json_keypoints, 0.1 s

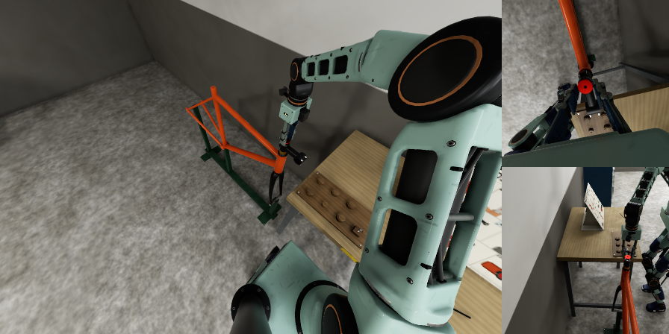R 408 431 151, 0 0 -100, 100 -1 0, 34. Base. Camera -33 185 684, 36 39 -85, 73 -68 0
{"arm": {"points": [407.9, 430.9, 270.6, 380.8, 431.3, 150.6, 434.5, 430.6, 150.5]}, "base": [0.0, 0.0, 0.000]}

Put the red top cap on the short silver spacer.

{"arm": {"points": [407.4, 430.4, 267.5, 384.7, 430.8, 147.5, 429.6, 430.2, 147.4]}, "base": [-0.1, -0.2, 0.000]}
